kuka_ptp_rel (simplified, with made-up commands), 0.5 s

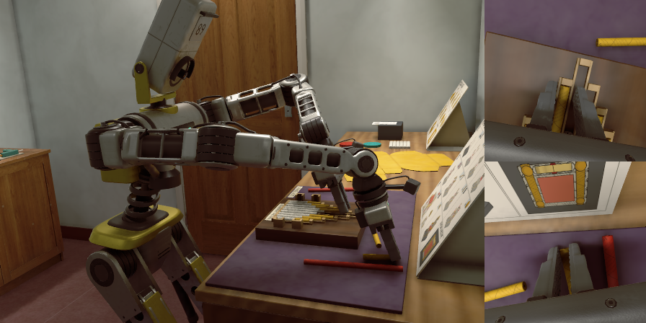R joints 94 7 -112 44 -80 59 26, 660 -79 26, 33 7 -94, 21 -98 0, 11. L joints 106 24 -113 96 -97 67 77, 518 84 61, 34 1 -94, 5 -100 0, 21. Torso joints 364. Base. Camera 775 -1024 457, -42 88 -23, 90 42 -6

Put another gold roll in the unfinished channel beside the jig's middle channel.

R: PTP_REL {A1 2.97, A2 0.76, A3 0.63, A4 2.28, A5 0.52, A6 2.31, A7 1.02}
R: GRIP(9.4)
L: PTP_REL {A1 3.15, A2 3.87, A3 -0.92, A4 2.63, A5 1.94, A6 0.26, A7 -1.71}
SET_torso({t1 -2.1})
